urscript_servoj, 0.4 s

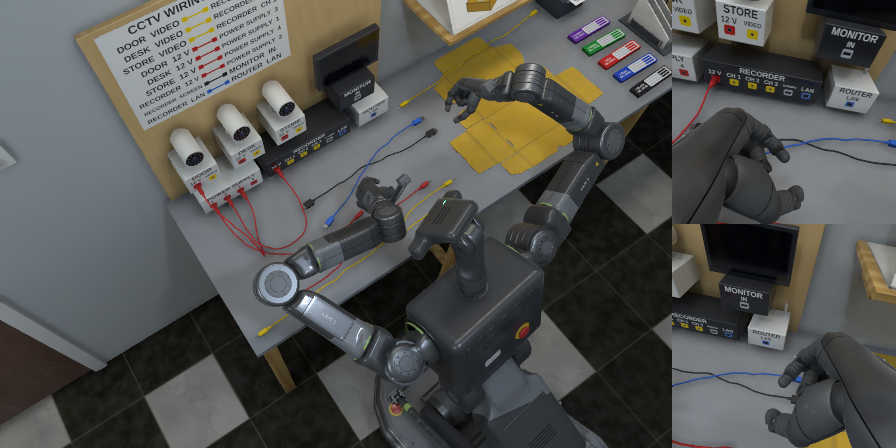R joints 150 75 -83 111 -78 88 -115, 463 -300 1056, 11 46 -88, 97 -24 0, 14, tips 14 27 124, 15 67 125, 7 44 74, -10 40 66, -21 39 59. L joints 131 24 -90 128 -122 75 -35, 475 -75 925, 19 -68 -71, -96 -28 2, 15, tips 15 -25 124, 15 -68 126, 7 -43 74, -10 -40 66, -22 -39 59. Torso joints 99. Base. Camera -66 496 2246, 36 -27 -89, -64 -76 -3
servoj([2.6226, 1.3171, -1.4442, 1.9423, -1.3605, 1.5379, -2.0066]) # right
rq_move(218) # right
set_thumb([0.014, 0.027, 0.124]) # right
set_index([0.015, 0.067, 0.125]) # right
set_middle([0.007, 0.044, 0.074]) # right
set_ring([-0.010, 0.040, 0.066]) # right
set_little([-0.021, 0.039, 0.059]) # right
servoj([2.2884, 0.4212, -1.5658, 2.2260, -2.1322, 1.3105, -0.6029]) # left
rq_move(214) # left
set_thumb([0.015, -0.025, 0.124]) # left
set_index([0.015, -0.068, 0.126]) # left
set_middle([0.007, -0.043, 0.074]) # left
set_ring([-0.010, -0.040, 0.066]) # left
set_little([-0.022, -0.039, 0.059]) # left
set_torso([0.099])
set_base([0.000, 0.000, 0.0000])

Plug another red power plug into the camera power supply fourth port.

servoj([2.6201, 1.3178, -1.4459, 1.9446, -1.3612, 1.5351, -2.0058]) # right
rq_move(220) # right
set_ring([-0.010, 0.041, 0.066]) # right
servoj([2.1644, 0.2626, -1.6369, 2.1410, -2.3025, 1.1219, -0.6811]) # left
set_thumb([0.016, -0.025, 0.124]) # left
set_index([0.015, -0.069, 0.126]) # left
set_little([-0.021, -0.039, 0.060]) # left
set_base([0.000, 0.000, -0.0006])
